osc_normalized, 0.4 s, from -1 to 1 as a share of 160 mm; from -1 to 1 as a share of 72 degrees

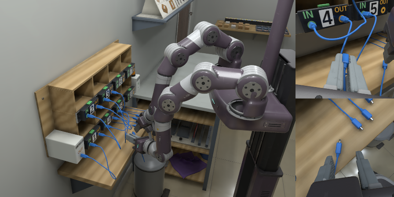R 471 -138 64, 37 -43 -82, -74 -67 1, 42. L 513 -13 95, 76 -63 -13, -64 -71 -30, 12. Base. Camera 374 1042 902, 5 -87 -48, -100 -7 3

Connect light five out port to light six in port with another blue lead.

[0.070, -0.026, -0.108, 0.000, 0.001, -0.011, 0.41, 0.001, -0.004, 0.000, 0.000, 0.000, 0.000, 1.00, 0.000, 0.000, 0.000]
